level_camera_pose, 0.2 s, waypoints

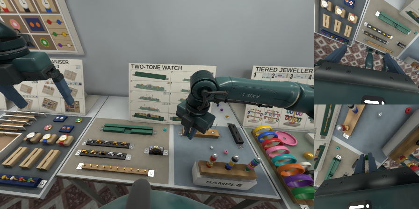R 118 372 274, 0 100 -1, 67 0 -74, 11. L -300 204 257, 0 100 1, 99 0 11, 110. Base. Camera 494, 0 64 77, 100 0 0
R529593319500600499567500426011 L425551314500600501599500511110 B500500500

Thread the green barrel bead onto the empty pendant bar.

R542593326501600499564499423009
